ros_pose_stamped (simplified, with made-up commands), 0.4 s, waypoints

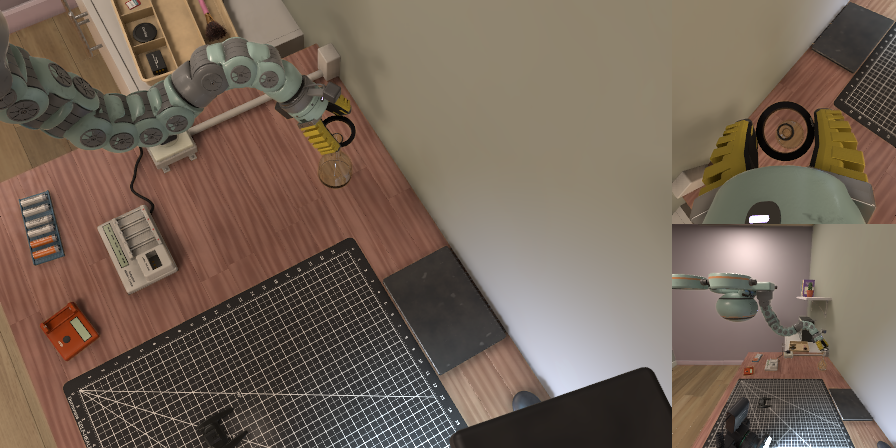R 741 -70 1042, 56 -37 -74, -54 -84 0, 58. Camera 507 -674 2144, 15 36 -92, 95 -32 3
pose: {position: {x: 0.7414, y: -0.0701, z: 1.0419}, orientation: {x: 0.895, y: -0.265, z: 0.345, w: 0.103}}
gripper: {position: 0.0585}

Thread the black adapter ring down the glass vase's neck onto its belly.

pose: {position: {x: 0.7457, y: -0.0629, z: 1.0429}, orientation: {x: 0.895, y: -0.263, z: 0.346, w: 0.102}}
gripper: {position: 0.0563}
